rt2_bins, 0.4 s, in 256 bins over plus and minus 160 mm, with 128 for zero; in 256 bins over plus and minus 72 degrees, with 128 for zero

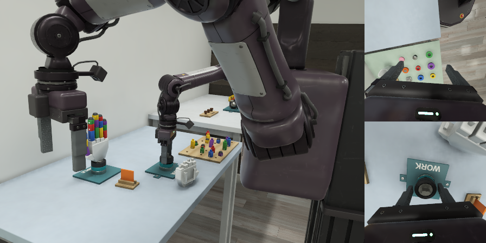R 442 -278 55, 0 0 -100, -9 100 0, 63. L 444 310 270, 0 0 -100, -91 41 0, 110. Base. Camera 98 725 466, 27 -93 -24, -96 -29 5

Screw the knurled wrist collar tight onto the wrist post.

0 126 127 127 128 128 156 108 128 128 128 128 128 128 0 128 128 128
